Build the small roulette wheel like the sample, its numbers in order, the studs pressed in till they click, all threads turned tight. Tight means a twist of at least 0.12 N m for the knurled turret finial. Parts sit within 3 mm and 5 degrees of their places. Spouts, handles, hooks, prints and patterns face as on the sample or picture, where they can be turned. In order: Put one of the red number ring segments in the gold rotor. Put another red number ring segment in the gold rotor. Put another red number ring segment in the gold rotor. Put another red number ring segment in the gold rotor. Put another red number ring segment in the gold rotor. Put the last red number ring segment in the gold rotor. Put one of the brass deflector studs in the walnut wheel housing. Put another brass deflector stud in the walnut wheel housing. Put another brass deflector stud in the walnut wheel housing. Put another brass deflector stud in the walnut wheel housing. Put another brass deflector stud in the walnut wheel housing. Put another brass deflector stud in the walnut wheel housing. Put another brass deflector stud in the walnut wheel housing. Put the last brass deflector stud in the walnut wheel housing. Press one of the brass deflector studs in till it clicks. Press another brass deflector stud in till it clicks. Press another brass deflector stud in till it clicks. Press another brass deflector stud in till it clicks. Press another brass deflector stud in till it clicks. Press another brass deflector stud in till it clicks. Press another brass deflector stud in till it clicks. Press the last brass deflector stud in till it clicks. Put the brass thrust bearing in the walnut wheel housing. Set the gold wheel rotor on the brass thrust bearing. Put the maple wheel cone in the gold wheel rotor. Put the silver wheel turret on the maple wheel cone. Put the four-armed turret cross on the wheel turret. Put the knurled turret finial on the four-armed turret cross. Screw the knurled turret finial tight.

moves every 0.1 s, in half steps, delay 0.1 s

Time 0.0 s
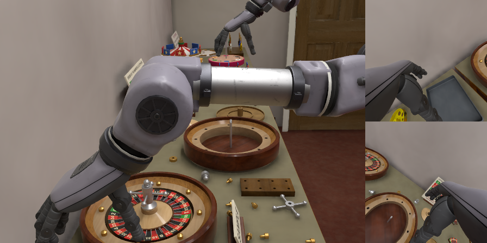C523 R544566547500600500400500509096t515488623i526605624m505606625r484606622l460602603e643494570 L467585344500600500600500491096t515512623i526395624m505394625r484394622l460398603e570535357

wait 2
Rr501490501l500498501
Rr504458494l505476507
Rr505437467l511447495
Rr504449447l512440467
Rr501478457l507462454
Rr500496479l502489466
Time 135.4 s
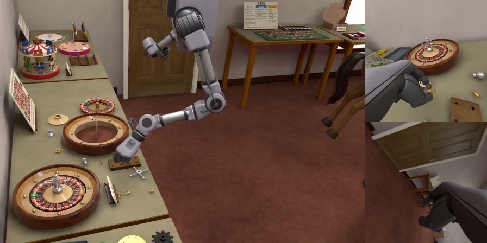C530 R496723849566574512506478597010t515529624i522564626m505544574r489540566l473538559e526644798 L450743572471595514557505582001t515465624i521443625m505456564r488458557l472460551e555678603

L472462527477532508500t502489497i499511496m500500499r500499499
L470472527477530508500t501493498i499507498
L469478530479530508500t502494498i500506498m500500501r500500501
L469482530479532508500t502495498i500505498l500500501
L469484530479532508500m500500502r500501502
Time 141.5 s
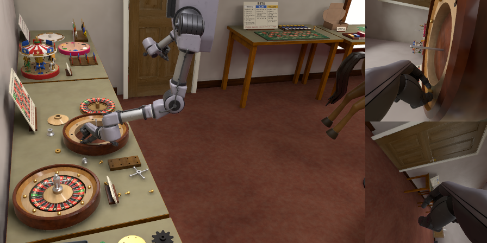C530 R496723849566574512506478597010t515529624i522564626m505544574r489540566l473538559e526644798 L398754618425566495527524407001t515466624i521442625m505456566r488458559l472461553e508686609

hold
Lt502496499i500504499
Lt501499500i500501500
Lt500501500i500499500
hold
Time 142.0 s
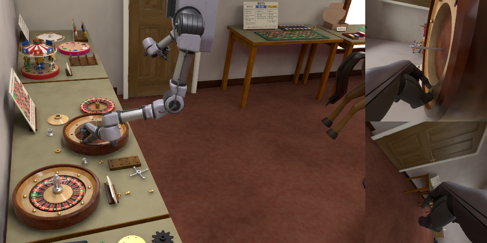C530 R496723849566574512506478597010t515529624i522564626m505544574r489540566l473538559e526644798 L399754618425566495527524407002t516466624i521441626m505456566r488458559l472461553e508686608

Lt499501500
Lt500501500i500499500
Lt500503500i500497500
Lt500504500
Lt500504500
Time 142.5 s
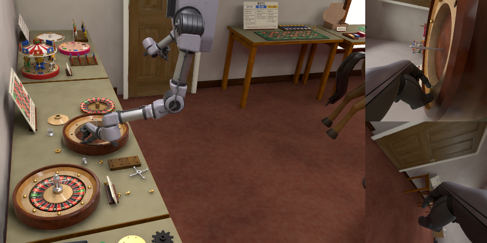C530 R496723849566574512506478597010t515529624i522564626m505544574r489540566l473538559e526644798 L399754618425566495527524407005t515468624i522439625m505456566r488458559l472461553e509686608

Lt500504500
hold
hold
Lt500504501
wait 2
L500480500
L502460498500500498500
L510450490505494493500t500500501m500500502r500501502l500501502
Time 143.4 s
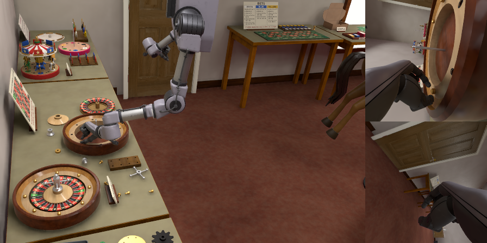C530 R496723849566574512506478597010t515529624i522564626m505544574r489540566l473538559e526644798 L399750618426567495527523407010t515472624i522438625m505456566r488458559l472461553e511686609

L519452479512486488500t500498500i500499500m500501505r500501504l500501504
L530466462517482483500m500500506r500501505l500501504
L539480453519480479500i500499500m500500505r500501504l500501504
L546490446521478478500m500500503r500501503
L549492443521478478500m500500502
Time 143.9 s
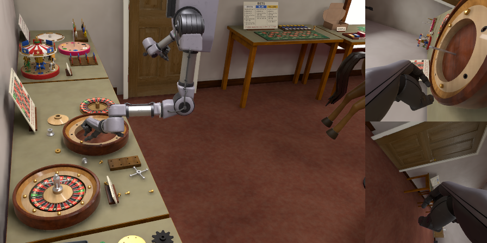C530 R496723849566574512506478597010t515529624i522564626m505544574r489540566l473538559e526644798 L408742608438579495546531416009t515471624i522437625m505456573r489460565l473462558e522686604

L551494441521478478500r500500501l500500501
L548496439521478478500
L550498439521478478500
L552500438520478476500
L554500436520476476500
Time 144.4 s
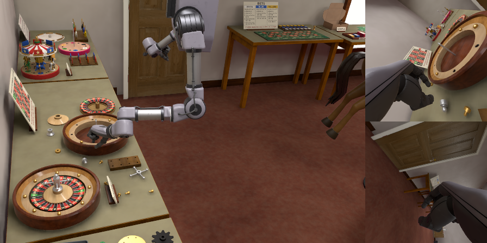C530 R496723849566574512506478597010t515529624i522564626m505544574r489540566l473538559e526644798 L422742592457590501568533434009t515470624i522437625m505456574r489460566l473462559e534681589

L552500436521476478500
L554500436521478478500
L554502436521478478500
L554504434520478476500
L556506434520478476500
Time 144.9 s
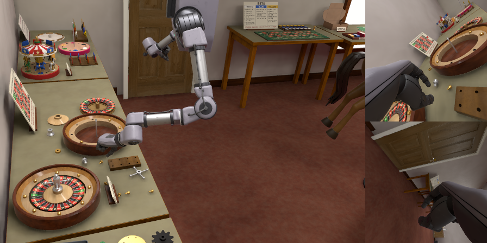C530 R496723849566574512506478597010t515529624i522564626m505544574r489540566l473538559e526644798 L438742575475596512586527457009t515470624i522437625m505456574r489460566l473462559e543671571

L554506436519478479500
L554506434521478478500
L552508436521478478500
L552510436520478476500
L554514436520478476500
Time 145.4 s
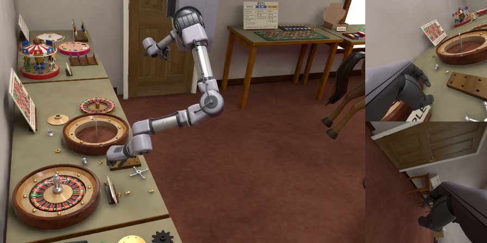C530 R496723849566574512506478597010t515529624i522564626m505544574r489540566l473538559e526644798 L453744559491596527597515480009t515470624i522437625m505456574r489460566l473462559e546658556

L550516439521480478500
L549520441521478478500
L545524444518478477500
L540534451519480479500
L534542460517484481500
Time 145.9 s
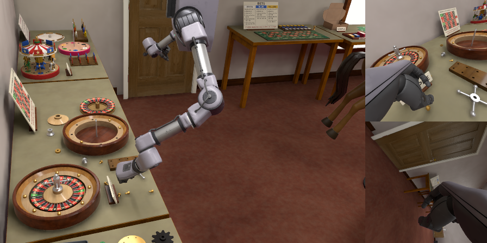C530 R496723849566574512506478597010t515529624i522564626m505544574r489540566l473538559e526644798 L466750544503590544600496500009t515470624i522437625m505456574r489460566l473462559e542654551

L522544476512488486500
L510540488505494493500
L504530497501498496500
L500518500
L500510500
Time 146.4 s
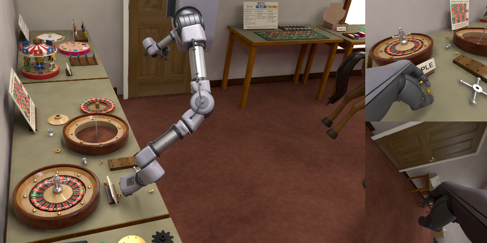C530 R496723849566574512506478597010t515529624i522564626m505544574r489540566l473538559e526644798 L469759541507587549599489506009t515470624i522437625m505456574r489460566l473462559e535661555

hold
hold
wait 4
L500500498
hold
L498498498
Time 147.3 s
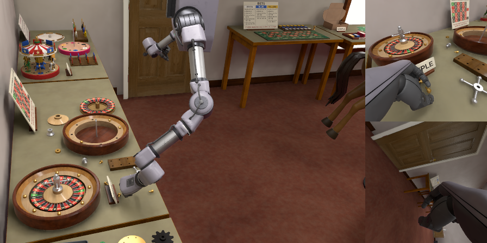C530 R496723849566574512506478597010t515529624i522564626m505544574r489540566l473538559e526644798 L469760541507587549599489506009t515470624i522437625m505456574r489460566l473462559e535661555

hold
hold
L500484500501496496500t500502500i500498500
L500468500505494491500
L498466498507490483500i500498500
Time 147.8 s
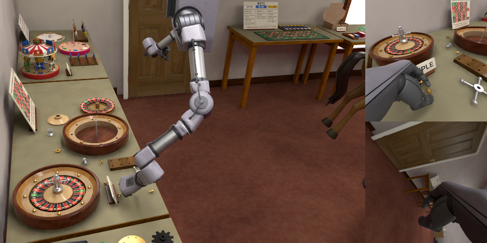C530 R496723849566574512506478597010t515529624i522564626m505544574r489540566l473538559e526644798 L469757541508586550599487507010t515471624i522436625m505456574r489460566l473462559e537658553

L496474501508486476500
L494480503509482472500
L496486501507480472500
L496488501507478470500
L496490503505476469500
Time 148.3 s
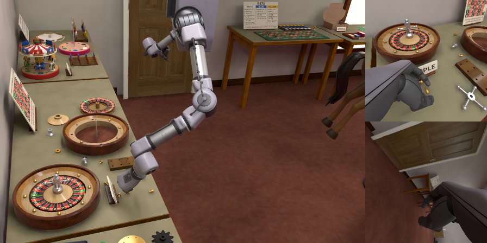C530 R496723849566574512506478597010t515529624i522564626m505544574r489540566l473538559e526644798 L468751541519579558591464520012t515472624i522435625m505456574r489460566l473462559e537657552

L494492503503476471500
L496494501501476471500
L496496501497474472500
L496496503495472472500
L497496505494472475500
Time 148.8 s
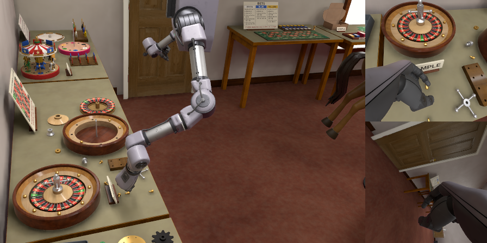C530 R496723849566574512506478597010t515529624i522564626m505544574r489540566l473538559e526644798 L467749542525573564572442539012t515472624i522435625m505456574r489460566l473462559e536659554

L499496504494470477500
L499498504492470479500
L499498504490470479500
L499498504487470482500
L498498502485468482500
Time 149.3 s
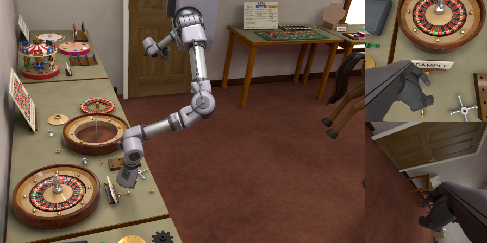C530 R496723849566574512506478597010t515529624i522564626m505544574r489540566l473538559e526644798 L467748543522573565545433559012t515472624i522435625m505456574r489460566l473462559e537662557

L501500504485468484500
L497500505485468486500
L499498504484468489500
L499498506482468491500
L501500506481468493500
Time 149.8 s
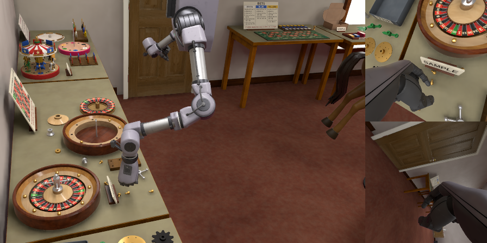C530 R496723849566574512506478597010t515529624i522564626m505544574r489540566l473538559e526644798 L466748543513580559516440578012t515472624i522435625m505456574r489460566l473462559e538666562

L501502506479468495500
L499500506479468495500
L499500506479468497500
L499502506478468502500
L501504508478470504500
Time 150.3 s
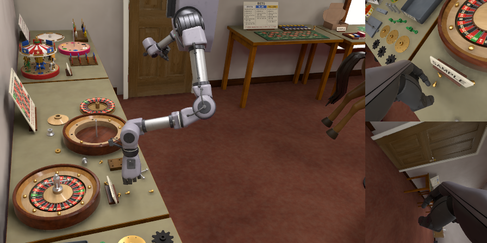C530 R496723849566574512506478597010t515529624i522564626m505544574r489540566l473538559e526644798 L465748544500590544488456589012t515472624i522435625m505456574r489460566l473462559e540672571

L501504508478470504500
L499502506477470506500
L499504506477470508500
L501506508477470510500
L501506508478472512500
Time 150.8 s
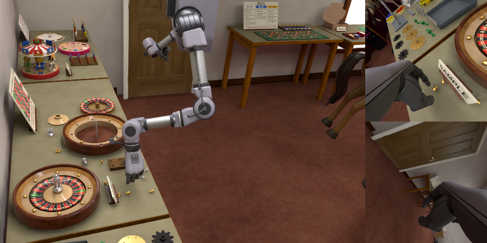C530 R496723849566574512506478597010t515529624i522564626m505544574r489540566l473538559e526644798 L465749545485596523465473590012t515472624i522434625m505456574r489460566l473462559e541677582

L501508506476472512500
L501510506476474514500
L499510508476474516500
L501512508479474518500
L501516508479476518500
